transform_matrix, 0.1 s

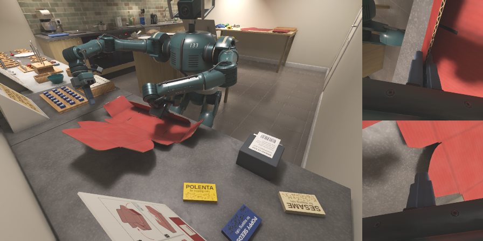R 611 -212 130, 21 41 -89, 0 91 42, 0. L 423 63 47, -60 -10 -80, 80 -1 -60, 3. Base. Camera 979 461 480, -71 -40 -58, -49 87 -1
right matrix: -0.977 0.002 0.212 0.611 0.090 0.909 0.408 -0.212 -0.192 0.418 -0.888 0.130; gripper: 0.000
left matrix: -0.054 0.800 -0.598 0.423 0.995 -0.008 -0.101 0.063 -0.085 -0.600 -0.795 0.047; gripper: 0.003
base: 0.000 0.000 0.000

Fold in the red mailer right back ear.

right matrix: -0.977 0.001 0.214 0.615 0.090 0.909 0.408 -0.200 -0.194 0.418 -0.888 0.105
left matrix: -0.037 0.902 -0.431 0.413 0.995 -0.008 -0.102 0.064 -0.095 -0.432 -0.897 0.054; gripper: 0.001
